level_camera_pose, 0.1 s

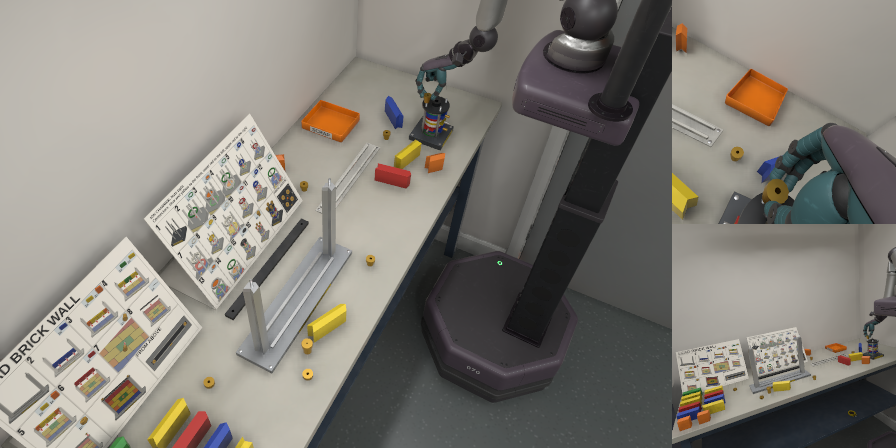R 281 1093 1452, -11 98 -16, -86 -1 51, 16, tips 16 29 124, 24 60 125, 6 58 125, -11 43 56, -22 42 51. Base. Camera 1258, 0 76 65, 100 0 0
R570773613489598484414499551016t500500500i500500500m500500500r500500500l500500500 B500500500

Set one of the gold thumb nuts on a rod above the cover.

R570775613489598484414498551001t503520494i497485494m500494497l501499501
